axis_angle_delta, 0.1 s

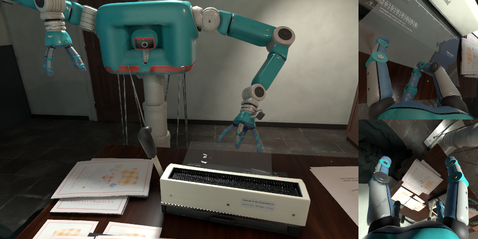R 390 -201 1128, 0 0 -100, 0 100 0, 126, tips 0 -73 123, 72 0 123, 0 72 123, -72 0 123. L 345 408 842, 61 -27 -74, 69 -27 67, 0, tips 0 8 124, 76 0 122, 0 0 125, -75 0 122. Camera 1138 340 1252, -92 -17 -36, -17 98 -3

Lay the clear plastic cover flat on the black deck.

right position: 0.0 0.0 0.0
left position: 0.2 0.3 -0.1; rotation: -0.16 0.11 0.98 1.1; gripper: 0.0; thumb: 0.0 -2.8 -2.2; index: 0.1 0.0 0.1; middle: 0.0 4.1 -3.8; ring: 0.0 0.0 -0.1
